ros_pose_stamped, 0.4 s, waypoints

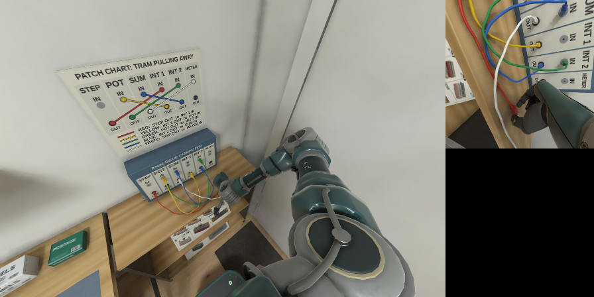R 460 -278 19, 17 -56 -81, 95 31 -1, 9, tips 15 30 124, 15 63 125, 7 43 74, -10 40 66, -22 39 60. Base. Camera 105 -30 735, 59 -38 -71, -54 -84 0
pose: {position: {x: 0.4599, y: -0.2785, z: 0.0190}, orientation: {x: 0.559, y: 0.769, z: -0.186, w: 0.249}}
gripper: {position: 0.0086}
thumb: {thumb_x: 0.0153, thumb_y: 0.0298, thumb_z: 0.1241}
index: {index_x: 0.0154, index_y: 0.0635, index_z: 0.1254}
middle: {middle_x: 0.0066, middle_y: 0.0434, middle_z: 0.0741}
ring: {ring_x: -0.0100, ring_y: 0.0400, ring_z: 0.0662}
little: {little_x: -0.0216, little_y: 0.0389, little_z: 0.0596}
base: {forward: 0.0000, left: 0.0000, turn_left: 0.000}

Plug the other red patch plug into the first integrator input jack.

pose: {position: {x: 0.4595, y: -0.2778, z: 0.0110}, orientation: {x: 0.558, y: 0.769, z: -0.185, w: 0.249}}
thumb: {thumb_x: 0.0149, thumb_y: 0.0296, thumb_z: 0.1242}
index: {index_x: 0.0155, index_y: 0.0629, index_z: 0.1253}
ring: {ring_x: -0.0100, ring_y: 0.0400, ring_z: 0.0664}
little: {little_x: -0.0212, little_y: 0.0392, little_z: 0.0593}
base: {forward: -0.0001, left: 0.0000, turn_left: 0.000}
